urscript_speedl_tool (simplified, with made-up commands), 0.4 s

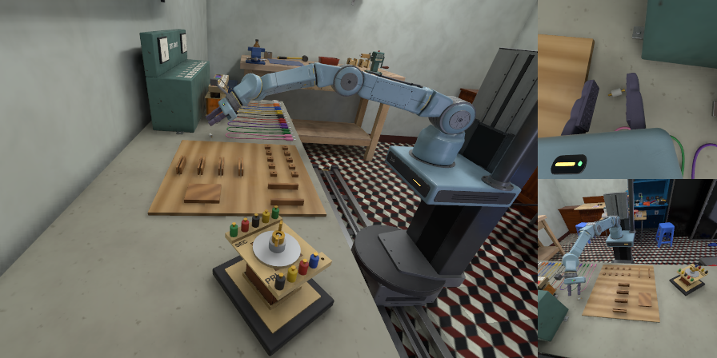R -187 310 929, -79 57 -24, -36 -10 93, 37. Base. Camera 377, 5 51 86, 100 -9 0

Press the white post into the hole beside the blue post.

speedl(in_tool([-0.044, -0.006, 0.030, 0.11, -0.04, 0.16]), a=5)
rq_move(124)
set_base([0.000, 0.000, 0.000])
